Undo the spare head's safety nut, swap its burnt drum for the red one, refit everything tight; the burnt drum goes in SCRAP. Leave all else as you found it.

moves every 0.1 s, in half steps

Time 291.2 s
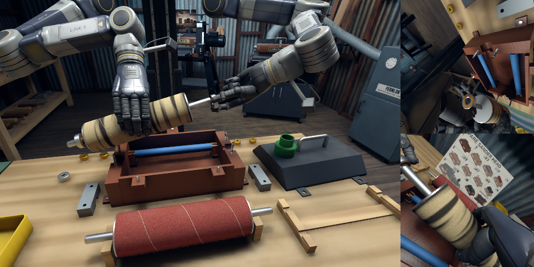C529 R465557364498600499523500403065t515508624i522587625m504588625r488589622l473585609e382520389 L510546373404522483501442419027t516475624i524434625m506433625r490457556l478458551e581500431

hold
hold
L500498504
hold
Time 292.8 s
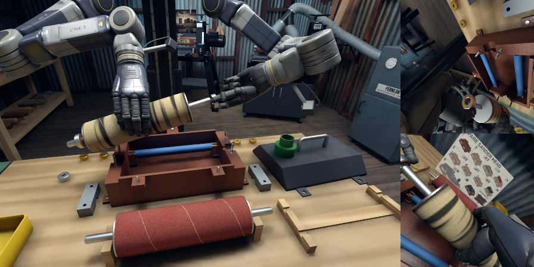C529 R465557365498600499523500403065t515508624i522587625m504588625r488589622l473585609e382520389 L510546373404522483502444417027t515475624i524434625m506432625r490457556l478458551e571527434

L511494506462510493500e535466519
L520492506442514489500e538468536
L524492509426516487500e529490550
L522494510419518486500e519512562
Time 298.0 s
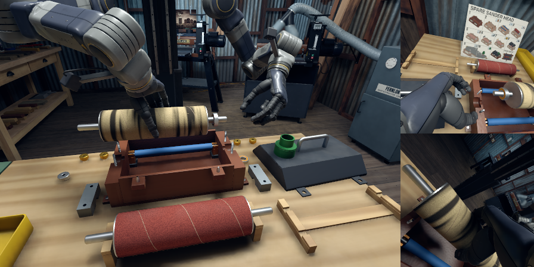C529 R473559366526596506477500597065t516508624i521587625m504588625r488588622l472585609e405500375 L535557383424564486462474589046t515484624i524423626m506423626r490460566l479461559e560547487

R535518510i500472496l501497500e537514499 L512446492507490554500
R524528509501500497500e529516500 L513446490508492551500
R519532507500500496500e522516501 L514448487508492547500
R513530505500500496500e519518503 L510458489506494537500
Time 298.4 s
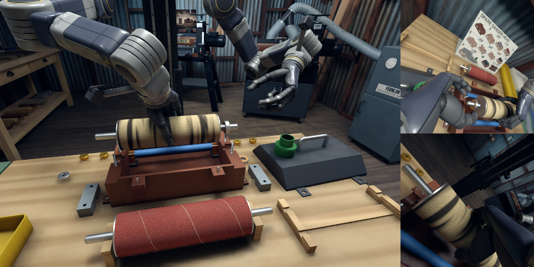C529 R480567367527596506477500597065t516508624i521587625m504588625r488588622l473584609e412504376 L538544380407531483470456584046t515484624i524423626m506423626r490460566l478461559e562546483

R509524505e517518503 L507470490504498523500
R504516505e512508501 L503484497500500511500
R502508504
L497498503
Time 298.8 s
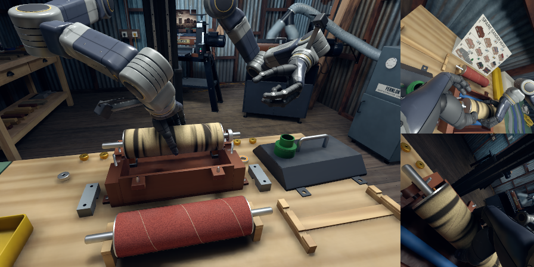C529 R482573367528596506477500597065t516508624i521587625m504588625r488588622l473584609e414507376 L539540378404521482474451583046t515484624i524423626m506423626r490460566l478461559e563546481

hold
hold
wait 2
L495498502
R495490502
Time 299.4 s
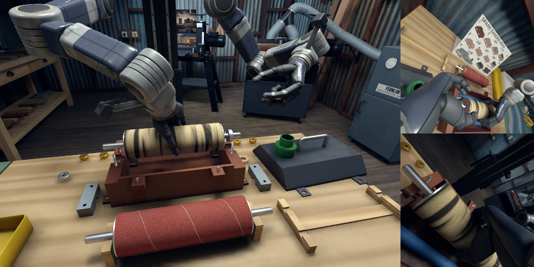C529 R482573367528596506477500597065t516508624i521587625m504588625r488588622l473584609e414507376 L539540378404521482474451583046t515484624i524423626m506423626r490460566l478461559e563546481

hold
hold
hold
R497508503500500496500
R497522503 L497498503
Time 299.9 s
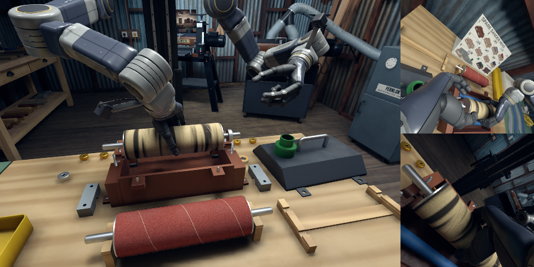C529 R482574367529596506477501597065t516508624i521587625m504588625r488588622l473584609e414508377 L539540378404521482474451583046t515484624i524423626m506423626r490460566l478461559e563546481

R497524503498500496500
R497516503
R496514502
R496512502
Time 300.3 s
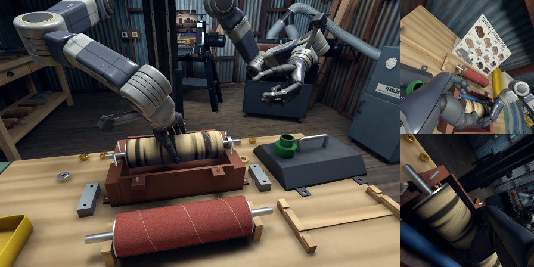C529 R482580367530595506477501597065t516508624i521587625m504588625r488588622l473584609e414511377 L539540378404521482474451583046t515484624i524423626m506423626r490460566l478461559e563546481

R497510503
R497514503t499542490i499479498m501487498r501494500l500498500
R497508503t499515499i500493500m500495500r500498500l500499500
Rt500499500i500501500m500501500r500501500l500501500
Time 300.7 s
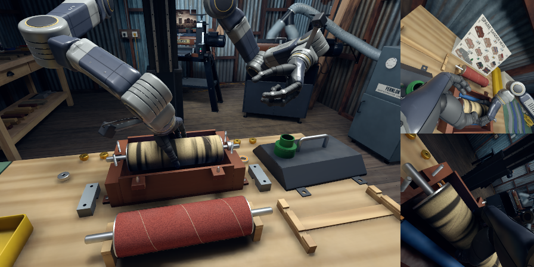C529 R482583367530595506477502597066t515507624i521587625m505588625r488589622l472585609e415512378 L539539378404521482474452584046t515484624i524423626m506423626r490460566l478461559e563546481

Rt501498500i500502500m500502500r500502500l500502500
R498504501t501498500i500504500m500504500r500504500l500504500
Rt500498500i500504500m500505500r500505500l501502501
Rt500488499i500511500m500511500r500511500l501507498
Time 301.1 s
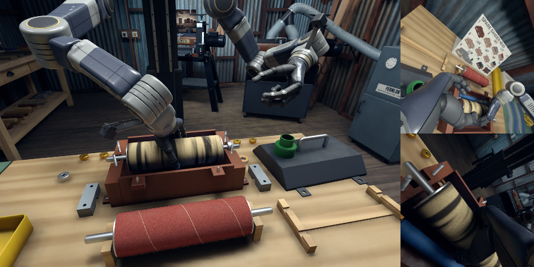C529 R482583367530595506477501597073t516504624i521591625m504592626r488593622l472589609e415513378 L539540378404521482474451583046t515484624i524423626m506423626r490460566l478461559e563546481

Rt499491500i500508500m500508500r500508500l500506498
Rm500503500r500503499l499507497
Rt500497500m500497500r500497499
Ri500505499l499505498
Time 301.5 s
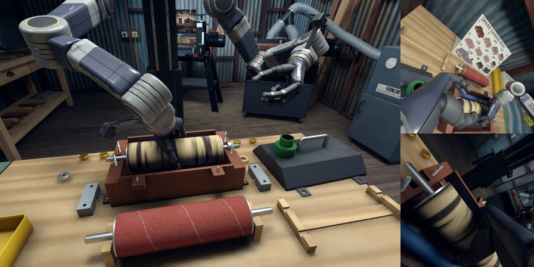C529 R482583368531595506477502597084t515498624i521595626m504598626r488598621l473594607e415513378 L539540378404521482474452583046t515484624i524423626m506423626r490460566l478461559e563546481

Rt500498500
R496502502i500506499
hold
R497498503i500506498
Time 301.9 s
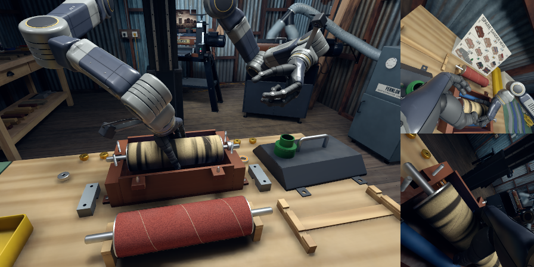C529 R482583367531595506477502597083t515498625i520596626m504597626r488597621l473595607e415513378 L539540378404521482474451583046t515484624i524423626m506423626r490460566l478461559e563546481

R497482503i501506498e502486495
R496460502i501507498e496474491
R498436501500502500500t500501500i500501500
R499424503503510503500i500495501
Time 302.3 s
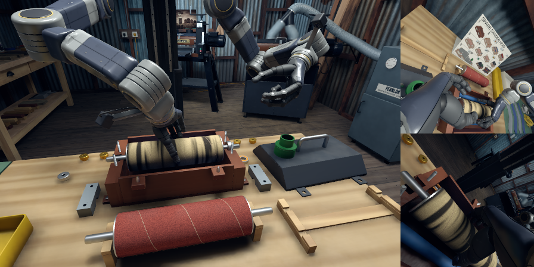C529 R482575367530595506477502597088t515496625i521603624m504597626r488597621l473596607e413508377 L539540378404521482474451583046t515484624i524423626m506423626r490460566l478461559e563546481

R499442503511542510500i500493501
R500468504517574519500t500495500i500501501m500505500r500505500l499506497e457498502
R502480504518590520500e443502506
R501482502515594519500e432504511
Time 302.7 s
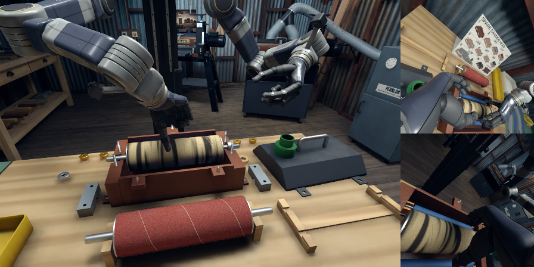C529 R482566368521598503525492596093t515493624i521602626m504600626r488601621l472598605e404507377 L539540378404521482474451583046t515484624i524423626m506423626r490460566l478461559e563545481

R502484504513594518500e428500515
R502488505511596519500l500502499e433486513
R504490505506596519500e440474512
R503492503504594518500e453460508
